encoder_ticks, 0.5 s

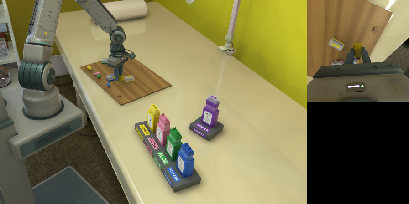R joints -35 31 -42 124 35 37 43, 467 1 71, 0 0 -100, -97 -26 0, 23. Torso joints 513. Base. Camera -377 -1025 886, 59 55 -59, 70 -71 4
1644,2401,1565,3462,2450,2468,2535,23,513,0,0,2048

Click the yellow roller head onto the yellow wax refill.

1675,2308,1411,3468,2353,2560,2551,17,514,0,0,2048
